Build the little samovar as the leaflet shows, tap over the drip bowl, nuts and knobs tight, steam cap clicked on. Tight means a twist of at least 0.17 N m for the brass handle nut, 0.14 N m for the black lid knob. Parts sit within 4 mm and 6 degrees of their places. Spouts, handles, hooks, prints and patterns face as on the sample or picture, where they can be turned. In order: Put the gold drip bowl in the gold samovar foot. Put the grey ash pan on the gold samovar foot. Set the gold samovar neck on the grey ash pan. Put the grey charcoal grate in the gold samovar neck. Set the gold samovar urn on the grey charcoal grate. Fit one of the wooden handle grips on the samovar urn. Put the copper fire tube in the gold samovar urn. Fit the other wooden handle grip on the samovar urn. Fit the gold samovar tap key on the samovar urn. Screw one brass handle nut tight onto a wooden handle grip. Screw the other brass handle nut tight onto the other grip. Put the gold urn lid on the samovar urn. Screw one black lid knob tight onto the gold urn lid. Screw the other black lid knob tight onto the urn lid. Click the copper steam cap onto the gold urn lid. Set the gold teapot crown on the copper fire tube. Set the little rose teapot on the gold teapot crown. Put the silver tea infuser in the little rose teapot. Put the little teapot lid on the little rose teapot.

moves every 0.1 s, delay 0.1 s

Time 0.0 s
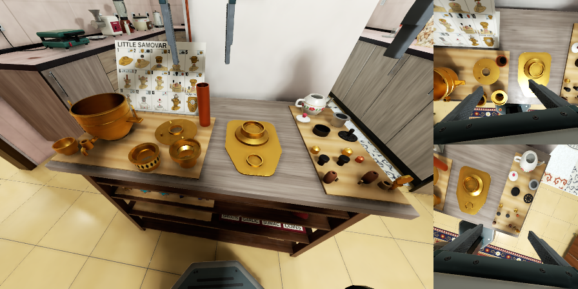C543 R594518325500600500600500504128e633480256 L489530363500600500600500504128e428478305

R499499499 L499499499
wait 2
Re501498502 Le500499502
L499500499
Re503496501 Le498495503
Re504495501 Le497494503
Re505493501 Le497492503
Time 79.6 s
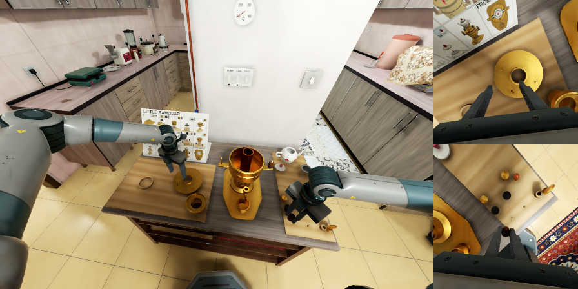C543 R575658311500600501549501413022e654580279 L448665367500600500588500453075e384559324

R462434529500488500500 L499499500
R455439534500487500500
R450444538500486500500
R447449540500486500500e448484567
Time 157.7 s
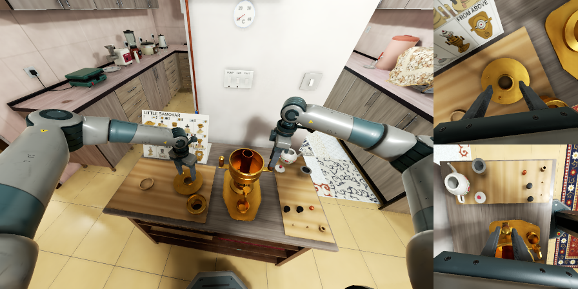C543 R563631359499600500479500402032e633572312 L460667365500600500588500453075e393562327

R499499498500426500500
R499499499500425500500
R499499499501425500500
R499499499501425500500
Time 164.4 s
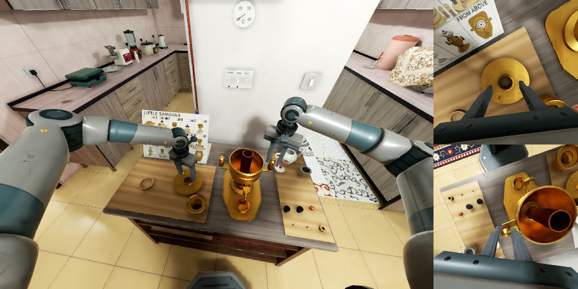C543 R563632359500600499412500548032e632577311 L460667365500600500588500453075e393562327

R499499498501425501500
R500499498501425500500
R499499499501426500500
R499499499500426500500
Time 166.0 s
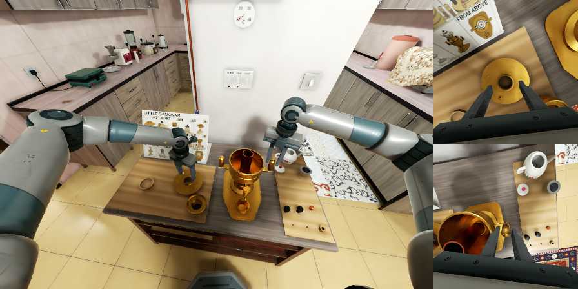C543 R563632359500600500594500465032e633571312 L460667365500600500588500453075e393562327

R500499499501426500500
R499499498500426500500
R499498499500429500500
R499498499500448500500
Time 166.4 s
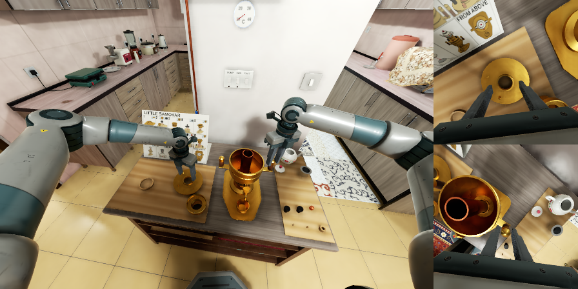C543 R563632359499600500590501544032e634569312 L460667365500600500588500453075e393562327

hold
R499499499500488500500
R500499499500496500468
hold
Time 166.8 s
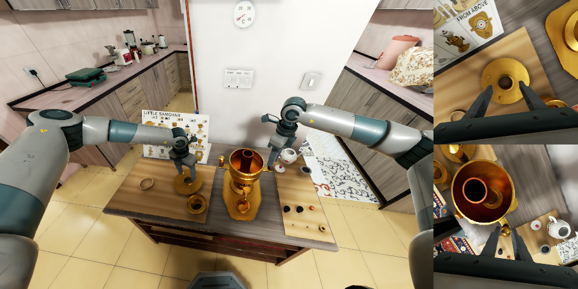C543 R563631359499600500569501573032e634569312 L460667365500600500588500453075e393562327

hold
hold
R499499498
hold
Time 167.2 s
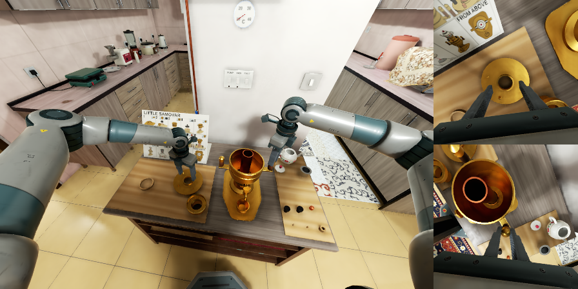C543 R563631359499600500568501573023e634569312 L460667365500600500588500453075e393562327

hold
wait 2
R499499499500523500500
R499499499500546500500
R499499499500564500500
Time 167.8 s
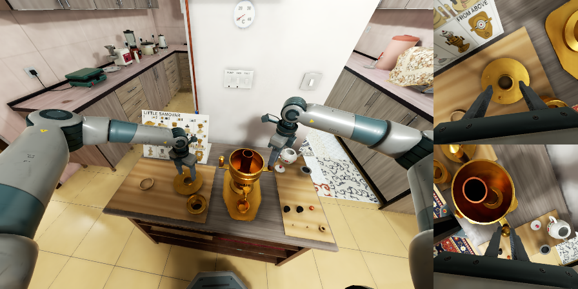C543 R563631359499600500572501570023e634569312 L460667365500600500588500453075e393562327

R499499499500571500500e497503502
R499499499499573500500
R499499499499574500500
R499499499499574500500
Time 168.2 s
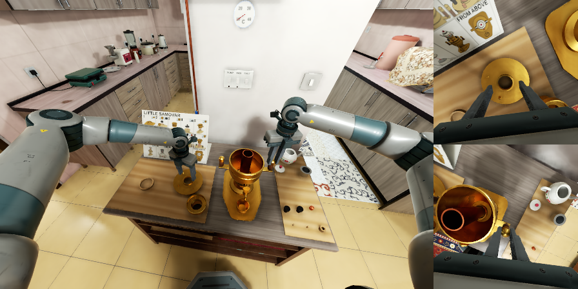C543 R563632359499600500600501504023e634570312 L460667365500600500588500453075e393562327

R499499499499575500500
R499499499499575500500e497504502
R500499499499575500500
R500499499499574499500
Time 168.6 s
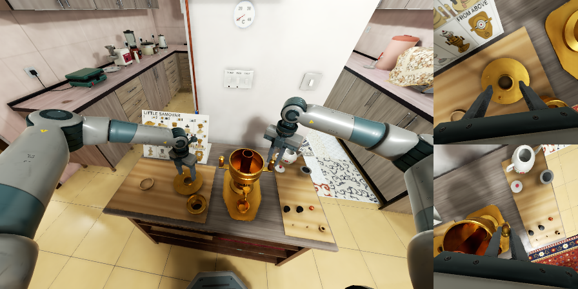C543 R563632359499600500571501430023e634571312 L460667365500600500588500453075e393562327

R500499499499574499500
R500499499499574499500
R499499499499575499500e498502502
R499499498499575499500
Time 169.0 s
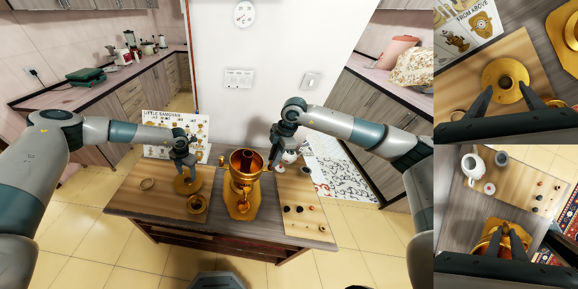C543 R563632359499600500498500400023e633573311 L460667365500600500588500453075e393562327

R499499498499575500500
R499499498499574500500
R499499498499574500500
R499499498499574500500
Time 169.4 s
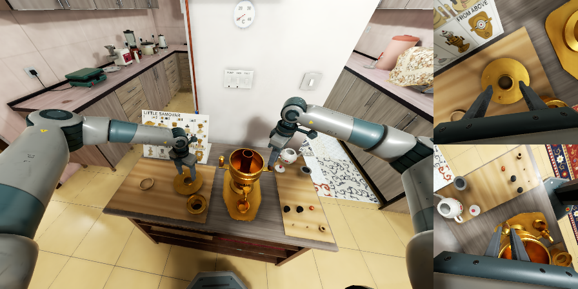C543 R563632359499600500425500434023e633573311 L460667365500600500588500453075e393562327

R499499498499575500500
R499499499499575500500
R499499499499575500500
R499499499500574500500e498504501
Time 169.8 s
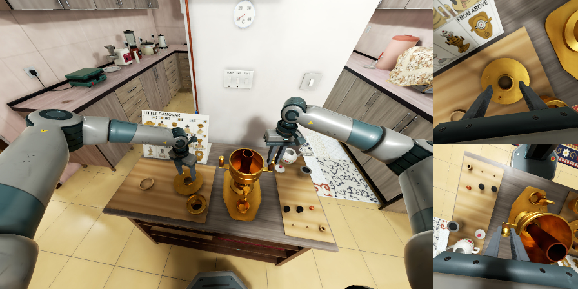C543 R563632359499600500400499509023e633575311 L460667365500600500588500453075e393562327

R499499499500574500500
R499499499500574500500
R499499499499575500500
R499499499499575500500
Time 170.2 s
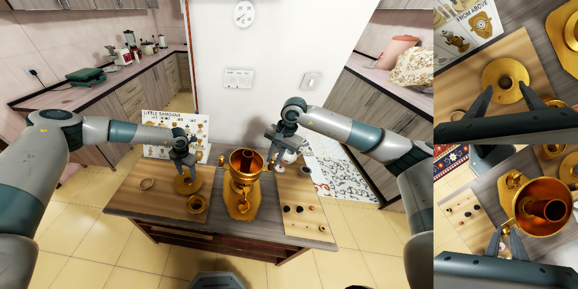C543 R563632359499600500439499579023e633577311 L460667365500600500588500453075e393562327

R499499499499571500500
R499499499499552500500
R499499499499530500510
R499499499499512500509
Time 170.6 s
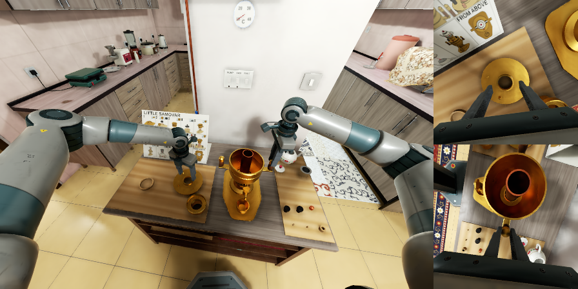C543 R563632359499600500510500599023e632579311 L460667365500600500588500453075e393562327

hold
hold
R500499498500496500500
R500499498500477500500
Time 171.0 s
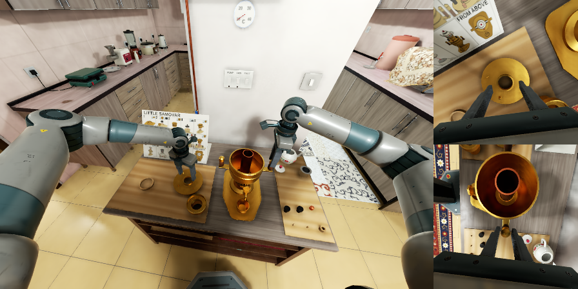C543 R563632359499600500521501598032e632579311 L460667365500600500588500453075e393562327

R500499498501455500500e499495502
R499499499501438500500
R499499499501430500500
R499499499501427500500
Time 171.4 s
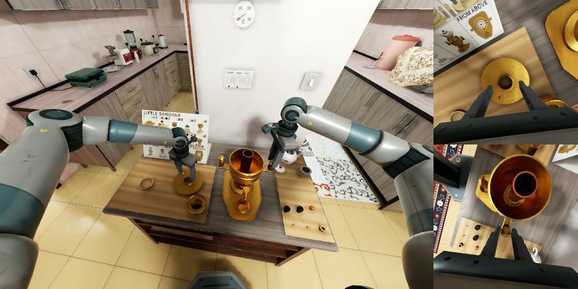C543 R563632359499600500484500599032e632578311 L460667365500600500588500453075e393562327

R500499499501426500500
R500499499501426500500
R500499499501426500500e500492502
R499499499500426500500
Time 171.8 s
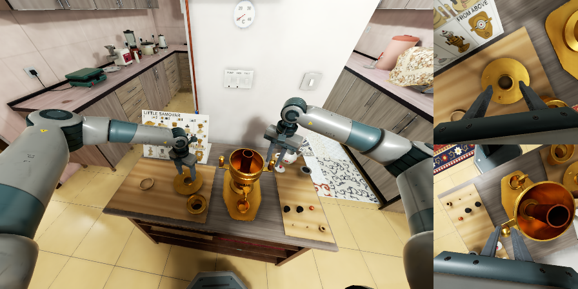C543 R563632359499600500417499556032e633577311 L460667365500600500588500453075e393562327

R499499498500425500500
R499498499500425500500
R499498499501425500500
R500499499501426500500
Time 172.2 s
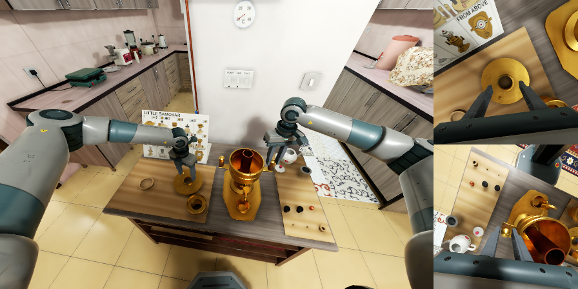C543 R563632359500600499402499478032e633574312 L460667365500600500588500453075e393562327

R500499499501426501500
R499499499500426501500
R499499499500425500500e498494503
R499499499500425500500
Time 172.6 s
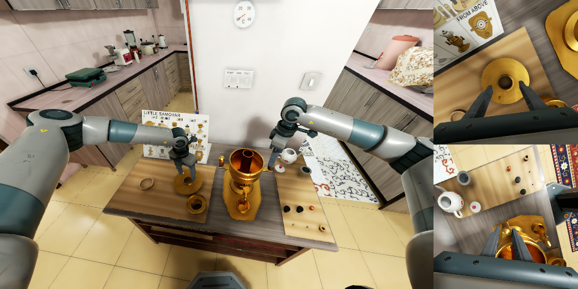C543 R563632359499600500449499414032e633573311 L460667365500600500588500453075e393562327

R499499499501425500500
R499499498501426500500
R500499498501426500500
R500499498500426500500
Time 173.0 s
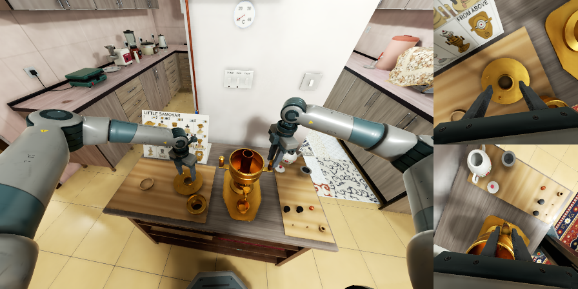C543 R563632359499600500529500404032e633572312 L460667365500600500588500453075e393562327

R500499499500426500500
R499499499500425500500
R499498499501425500500e499494502
R499498499501425500500
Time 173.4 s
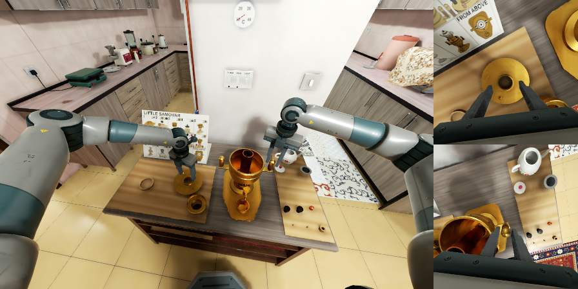C543 R563632359499600500589500455032e634571312 L460667365500600500588500453075e393562327

R500498499501426500500
R499499499500426500500
R499499499500430500500
R499499499500448500500
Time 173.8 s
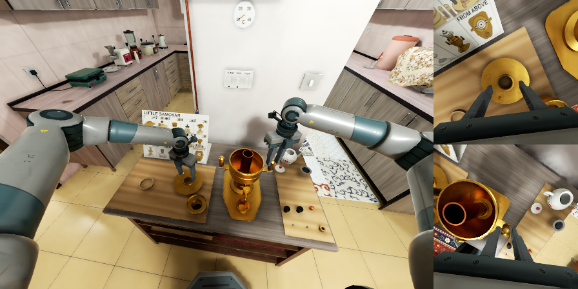C543 R563632359499600500594501535032e634569312 L460667365500600500588500453075e393562327

hold
hold
R500499499500496500468
hold
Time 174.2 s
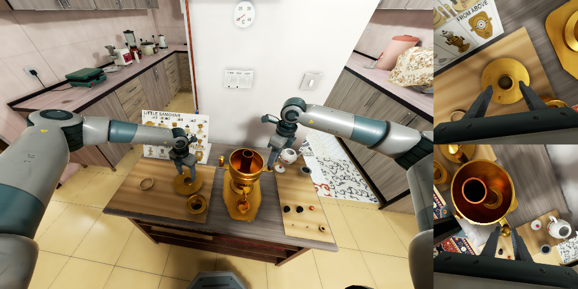C543 R563632359499600499569501572032e634569312 L460667365500600500588500453075e393562327

hold
hold
hold
hold
R499499499500523500500
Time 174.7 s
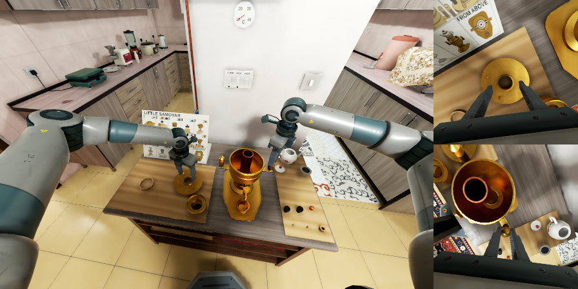C543 R563632359499600499568501573024e634569312 L460667365500600500588500453075e393562327

R499499499500546500500
R499499499500564500500e499501501
R499499499500571500500
R499499499499573500500
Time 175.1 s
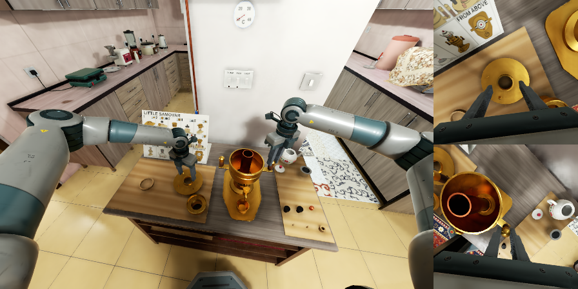C543 R563632359499600500594501534024e634569312 L460667365500600500588500453075e393562327

R499499499499574500500
R499499499499574500500
R499499499499575500500
R499499499499575500500
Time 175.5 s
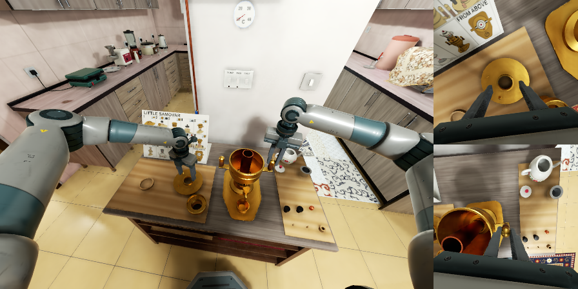C543 R563632359499600500589501455024e634570312 L460667365500600500588500453075e393562327

R499499499499575500500
R499499499499574500500e497504502
R499499499499574499500
R499499498499574499500
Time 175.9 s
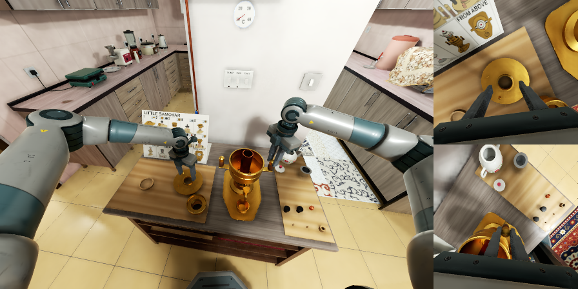C543 R563632359499600500528500404024e633572311 L460667365500600500588500453075e393562327

R499499498499575499500
R499499498499575500500
R499499499499575500500e497503502
R499499499499574500500
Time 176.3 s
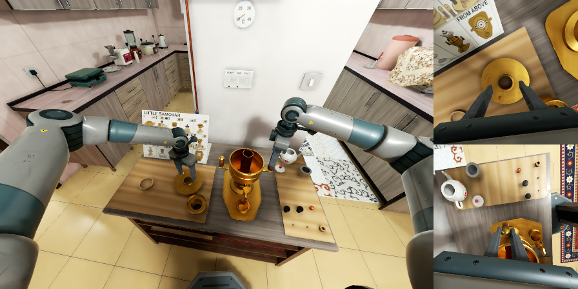C543 R563632359499600500449500414024e633573311 L460667365500600500588500453075e393562327

R499499499499574500500
R499499499499575500500
R499499499499575500500
R499499499500575500500
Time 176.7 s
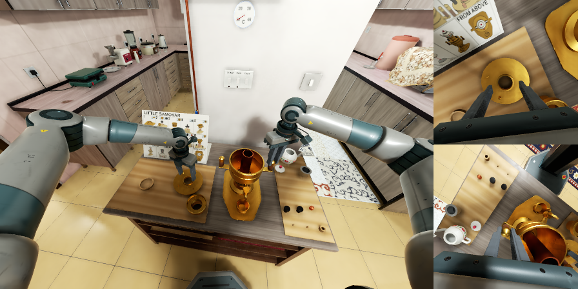C543 R563632359500600500402500479024e633574311 L460667365500600500588500453075e393562327

R499499499500574500500
R499499499500574500500
R499499499500575500500e498504501
R499499499499575500500
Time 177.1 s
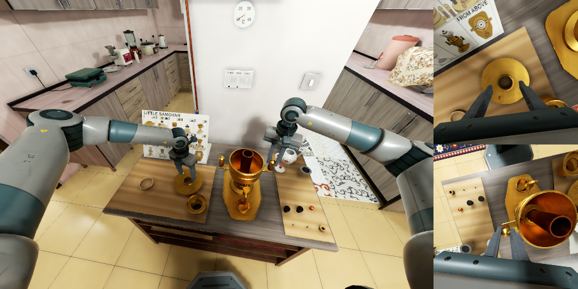C543 R563632359499600500418500557024e632577311 L460667365500600500588500453075e393562327

R499499499499575500500
R499499499499574500500
R499499499499571500500
R500499498499552500500
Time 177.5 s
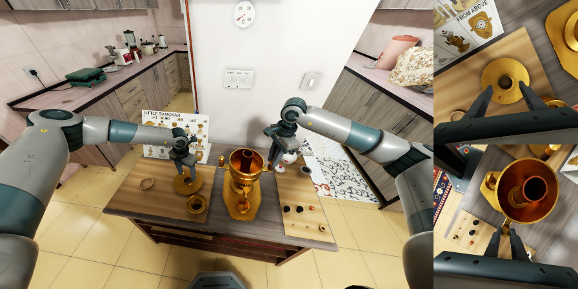C543 R563632359499600500485500599024e632578311 L460667365500600500588500453075e393562327

R500499498499530500510
R500499498499512500508
hold
R499499499500501500500
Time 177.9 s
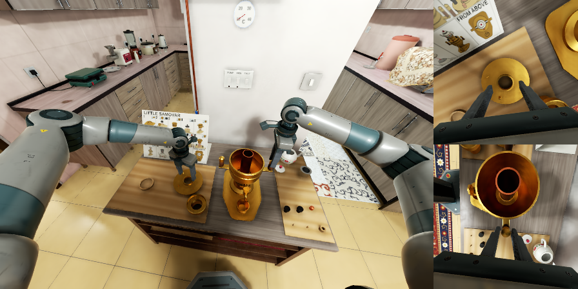C543 R563632359499600500521500598032e632579311 L460667365500600500588500453075e393562327

R499499499500496500500
R499499499500477500500
R499499499501455500500
R499499499501438500500
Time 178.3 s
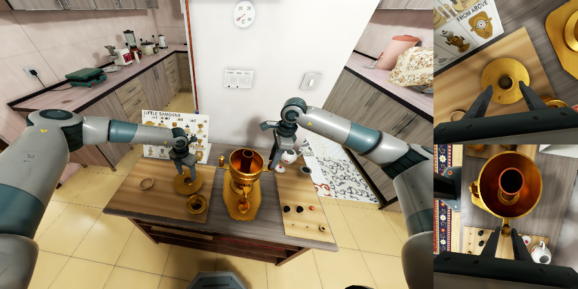C543 R563632359499600499509501600032e632579311 L460667365500600500588500453075e393562327

R500499499501430500500e500492502
R500499499501427500500
R500499499500426500500
R499499499500426500500
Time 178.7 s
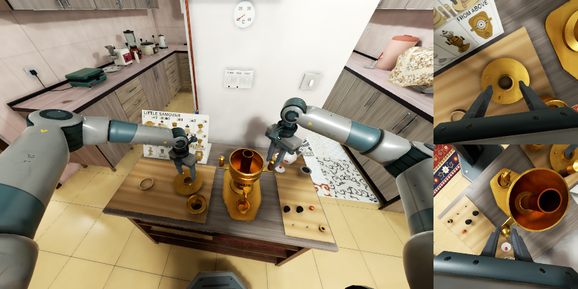C543 R563632359499600500439500579032e632577311 L460667365500600500588500453075e393562327

R499498499501425500500
R499499498501425500500
R500499498501425500500
R500499499500426500500
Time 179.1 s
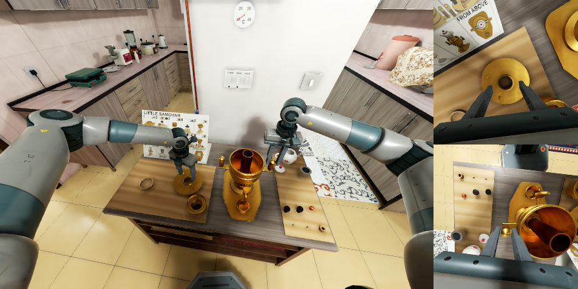C543 R563632359500600500400500509032e633576311 L460667365500600500588500453075e393562327

R499499499500426500500
R499499499500426501500e500493502
R499499499500425501500
R500498499501425501500
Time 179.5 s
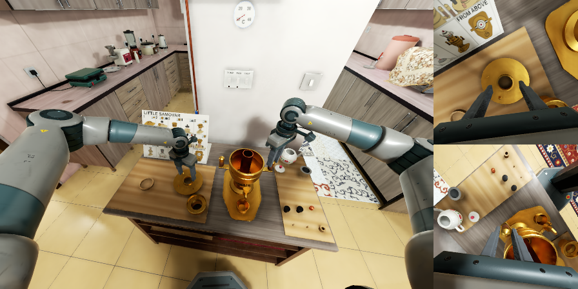C543 R563632359500600500426499433032e633574312 L460667365500600500588500453075e393562327

R499498499501426500500
R499498499501426500500
R499499499501426500500
R499499499500425500500
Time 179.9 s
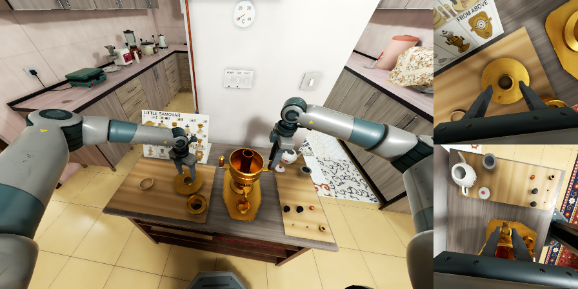C543 R563632359499600500498500400032e633572312 L460667365500600500588500453075e393562327

R499499498500425500500
R499499498500425500500e499494502
R499499499501426500500
R500499499501426500500
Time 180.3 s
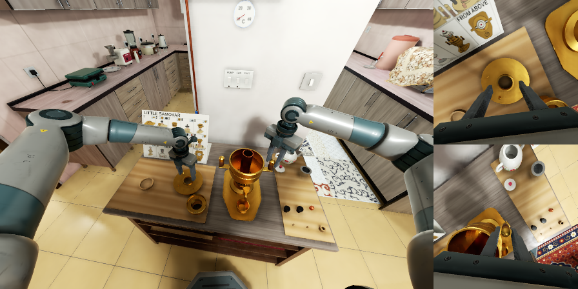C543 R563632359499600500572500431032e633571312 L460667365500600500588500453075e393562327

R500499499501426500500
R500499499500426500500
R499499499500425500500
R499499499500425500500
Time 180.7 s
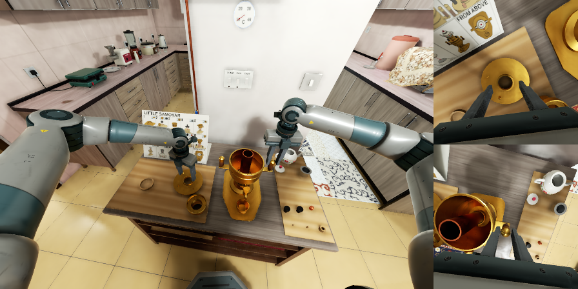C543 R563632359499600500600501505032e634570312 L460667365500600500588500453075e393562327

R499499499501429500500
R500499499501448500500
hold
hold
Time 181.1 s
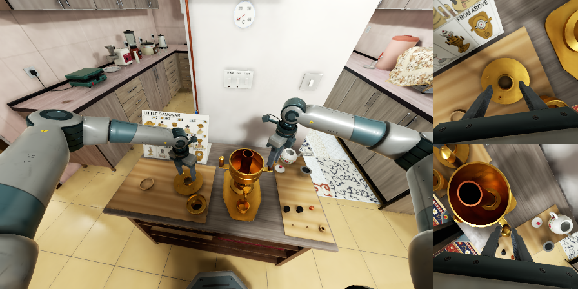C543 R563632359499600500573501569032e634569312 L460667365500600500588500453075e393562327

R499499499500496500468
R499499499500499500500
hold
hold
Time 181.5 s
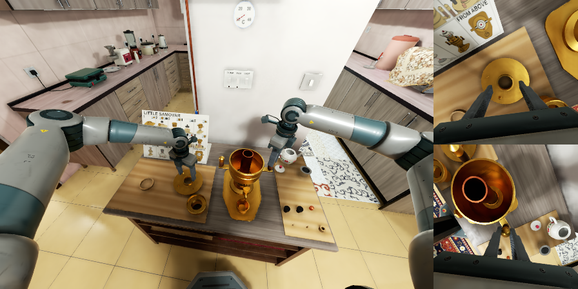C543 R563632359499600500568501573024e634569312 L460667365500600500588500453075e393562327

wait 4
R498499499
hold
hold
R498499499500520500500e497498503
R498499499500541500500
R498499499500557500500
R498499499499563500500
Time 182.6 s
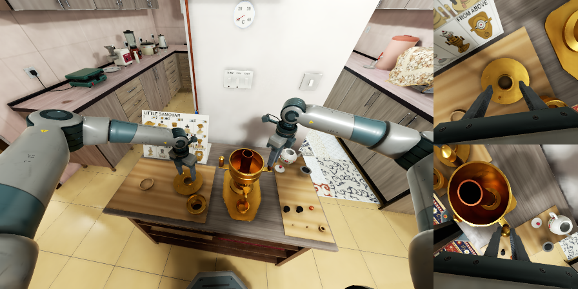C543 R563632359499600500579501561024e634569312 L460667365500600500588500453075e393562328

R498499499499565500500
R498499499499566500500
R498499499500567500500
R498499499500567500500
